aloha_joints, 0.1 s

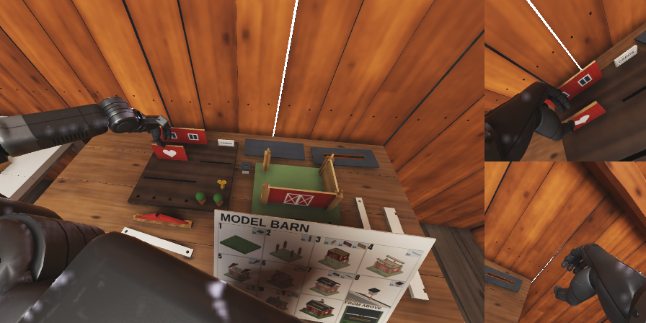R joints 78 93 -38 122 -94 61 -155, 408 -369 1291, 49 9 -86, 85 15 50, 40, tips 15 20 124, 21 74 125, 4 74 125, -12 75 122, -27 77 109. L joints 103 91 -120 110 54 -46 51, 407 484 930, 0 0 -100, -96 -28 0, 23, tips 15 -28 124, 24 -66 125, 6 -66 125, -10 -40 66, -22 -39 60. Torso joints 340. Base. Head 22 51. Camera 65 29 1425, 57 24 -79, 38 -93 0
[1.794, 1.593, -2.090, 1.928, 0.944, -0.811, 0.898, 0.24, 0.015, -0.028, 0.124, 0.024, -0.066, 0.125, 0.006, -0.066, 0.125, -0.010, -0.040, 0.066, -0.022, -0.039, 0.060, 1.363, 1.620, -0.657, 2.123, -1.633, 1.060, -2.701, 0.41, 0.015, 0.020, 0.124, 0.021, 0.074, 0.125, 0.004, 0.074, 0.125, -0.012, 0.075, 0.122, -0.027, 0.077, 0.109, 0.340, 0.000, 0.000, 0.000, 0.388, 0.895]

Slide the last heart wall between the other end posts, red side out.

[1.792, 1.588, -2.091, 1.928, 0.942, -0.811, 0.904, 0.25, 0.015, -0.028, 0.124, 0.024, -0.067, 0.126, 0.006, -0.067, 0.125, -0.010, -0.040, 0.067, -0.022, -0.039, 0.060, 1.363, 1.621, -0.657, 2.123, -1.633, 1.060, -2.701, 0.41, 0.015, 0.020, 0.124, 0.021, 0.073, 0.125, 0.004, 0.075, 0.125, -0.012, 0.075, 0.122, -0.027, 0.077, 0.109, 0.340, 0.000, 0.000, 0.000, 0.387, 0.893]
